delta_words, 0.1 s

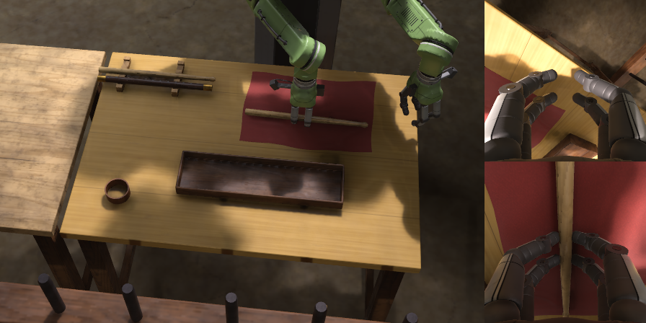R 150 1572 1225, 0 100 0, 13 0 99, 13, tips 18 -14 146, 18 15 146, -18 14 146, -18 -14 146. L 447 1500 1176, 0 100 0, 45 0 -89, 22, tips 18 19 147, 18 -19 146, -18 -19 147, -18 19 147. Base. Camera 1589, -1 83 56, 100 1 0

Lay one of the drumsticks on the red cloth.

R right 0 tipaway 0 close 1t500499500r500500500 L open 1t500500500i500500500m500500499r500500499 B500500500
